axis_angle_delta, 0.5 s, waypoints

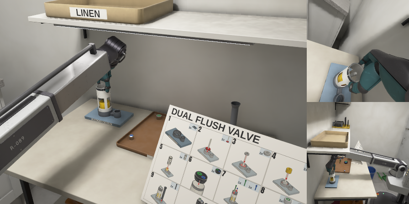R 713 399 149, 1 0 -100, 4 100 0, 31, tips 15 11 122, 15 79 123, 7 35 83, -8 31 75, -18 32 67. Base. Camera 119 -657 661, 57 69 -44, 76 -65 -1

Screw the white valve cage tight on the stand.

position: 0.0 -0.1 0.0; rotation: 0.01 0.01 -1.00 46.5; gripper: 1.6; thumb: 0.1 1.2 -0.1; index: 0.2 -1.6 -0.1; middle: 0.0 -0.3 -0.7; ring: 0.0 -0.2 -0.7; little: 0.2 -0.1 -0.8
base: 0.0 0.0 0.0
